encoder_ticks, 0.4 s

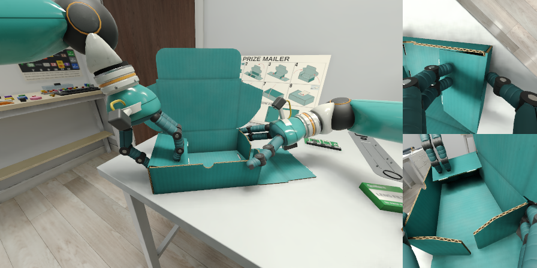R joints 46 45 -41 70 129 -63 12, 509 -115 55, 3 93 -36, 98 -10 -16, 126, tips 0 -93 134, 12 78 144, -12 78 146. L joints 66 44 -56 98 80 -79 -24, 459 66 67, 2 -31 -95, -7 95 -31, 47, tips 0 32 145, 12 -32 146, -12 -33 147. Torso joints 485. Base. Head -3 27. Camera 199 -5 251, 89 -5 -45, -5 -100 0
2566,2565,1585,2849,3520,1326,2179,126,0,-93,134,12,78,144,-12,78,146,2803,2549,1411,3165,2958,1146,1774,47,0,32,145,12,-32,146,-12,-33,147,485,0,0,2048,2014,2355

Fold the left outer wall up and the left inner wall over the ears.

2555,2562,1590,2853,3516,1336,2157,126,0,-87,138,12,78,144,-12,69,149,2811,2543,1404,3161,2951,1137,1781,46,0,33,146,12,-31,146,-12,-31,146,484,0,0,2048,2014,2355
